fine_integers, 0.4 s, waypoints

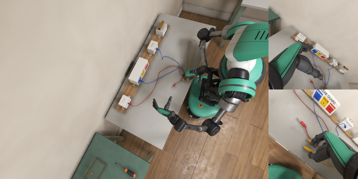R 322 47 30, 0 4 -100, 100 -2 0, 25, tips 15 27 124, 24 67 126, 7 67 126, -10 40 66, -21 39 60. L 478 362 359, 21 -91 -36, -92 -31 26, 96, tips 15 12 123, 21 -106 124, 4 -106 125, -13 -107 122, -28 -104 102. Base. Camera 399 592 1402, 26 -23 -94, -94 -26 -20
32158,4700,3038,-22261,-21735,-473,2513,1497,2654,12438,2399,6662,12563,658,6671,12558,-976,4006,6606,-2142,3927,5991,47810,36209,35947,17838,-10538,9851,9600,1505,1198,12309,2111,-10564,12424,399,-10618,12530,-1256,-10691,12154,-2813,-10438,10222,0,0,0

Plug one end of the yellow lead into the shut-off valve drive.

32238,4719,1000,-22068,-21927,-466,1840,1497,3154,12337,2298,6362,12463,654,6361,12452,-980,4082,6570,-2142,3927,5891,47799,36176,35962,17837,-10541,9853,9600,1503,1195,12310,2112,-10562,12425,399,-10616,12531,-1257,-10692,12153,-2814,-10436,10223,-1,-2,0
